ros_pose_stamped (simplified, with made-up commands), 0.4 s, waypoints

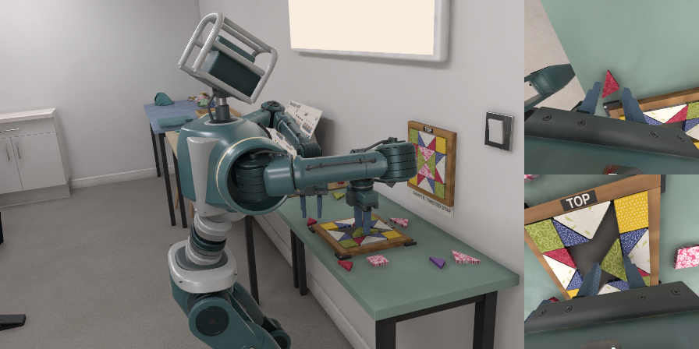R 404 -45 41, 0 0 -100, 0 -100 0, 41. L 316 136 34, 0 0 -100, 88 -47 0, 39. Base. Camera -208 -1240 628, 25 92 -29, 96 -28 -8
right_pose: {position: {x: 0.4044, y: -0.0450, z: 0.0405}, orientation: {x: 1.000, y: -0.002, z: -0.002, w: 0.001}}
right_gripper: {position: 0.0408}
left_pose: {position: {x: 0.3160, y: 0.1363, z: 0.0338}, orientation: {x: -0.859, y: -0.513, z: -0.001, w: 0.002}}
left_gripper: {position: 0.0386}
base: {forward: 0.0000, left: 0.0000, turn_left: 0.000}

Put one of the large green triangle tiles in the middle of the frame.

right_pose: {position: {x: 0.4048, y: -0.0477, z: 0.0349}, orientation: {x: 1.000, y: -0.003, z: -0.001, w: 0.001}}
right_gripper: {position: 0.0326}
left_pose: {position: {x: 0.3162, y: 0.1357, z: 0.0200}, orientation: {x: -0.858, y: -0.513, z: 0.001, w: -0.001}}
base: {forward: -0.0001, left: 0.0000, turn_left: 0.000}
